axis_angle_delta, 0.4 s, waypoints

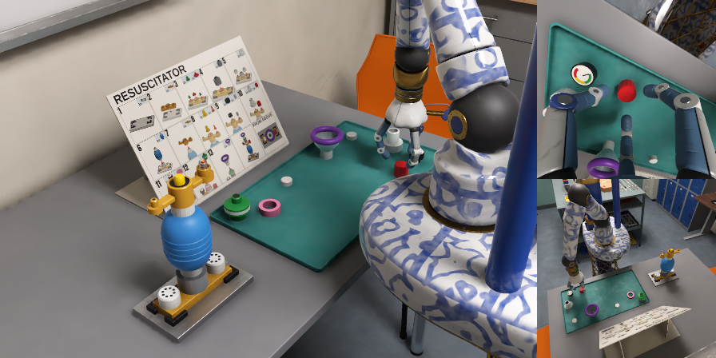R 325 -263 59, 1 -1 -100, 7 100 -1, 55, tips 0 -36 147, 31 18 146, -31 18 146. Base. Camera -248 896 833, 54 -64 -55, -78 -63 -3

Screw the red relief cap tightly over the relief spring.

position: 0.0 0.0 -1.0; rotation: 0.31 0.95 -0.05 0.4; gripper: 4.7; thumb: 0.0 0.5 0.0; index: -0.4 -0.2 0.0; middle: 0.4 -0.2 0.0
base: 0.0 0.0 0.0
